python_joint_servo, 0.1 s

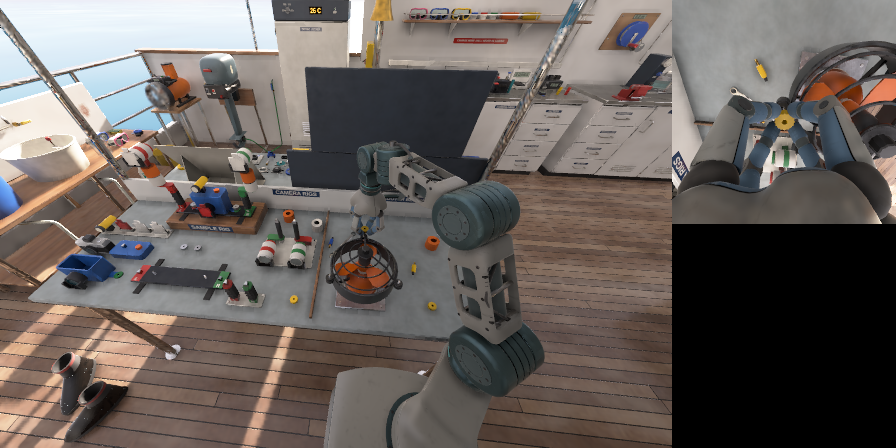R joints 34 -70 29 76 0 76 -111, 558 164 187, 0 0 -100, -83 56 0, 21, tips 0 -19 157, 20 0 157, 0 21 157, -20 0 157. Torso joints 580. Base. Head 9 45. Camera 20 176 735, 70 11 -71, 16 -99 0
arm.servo_j([0.598, -1.220, 0.497, 1.324, 0.005, 1.321, -1.929])
arm.gripper.move(0.021)
arm.move_thumb(0.000, -0.019, 0.157)
arm.move_index(0.020, 0.000, 0.157)
arm.move_middle(0.000, 0.021, 0.157)
arm.move_ring(-0.020, 0.000, 0.157)
torso.move(0.580)
base.move(0.000, 0.000, 0.000)
head.move(0.162, 0.785)

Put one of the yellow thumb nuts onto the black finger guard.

arm.servo_j([0.601, -1.222, 0.498, 1.328, 0.004, 1.315, -1.922])
arm.gripper.move(0.006)
arm.move_thumb(0.000, -0.010, 0.153)
arm.move_index(0.005, 0.000, 0.150)
arm.move_middle(0.000, 0.007, 0.150)
arm.move_ring(-0.006, 0.000, 0.150)
